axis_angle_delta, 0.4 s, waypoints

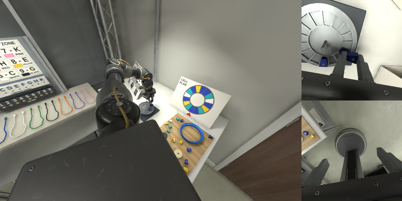R 303 -88 332, 0 0 -100, 0 -100 0, 110. L 361 726 101, 19 6 -98, 92 34 20, 24. Base. Head 67 41. Camera 82 79 719, 29 69 -66, 92 -39 0

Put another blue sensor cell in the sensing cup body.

right position: 0.1 -0.1 0.0
left position: -0.9 1.0 -1.1; rotation: 0.38 -0.48 0.79 0.8; gripper: 1.7
base: 0.0 0.0 0.0
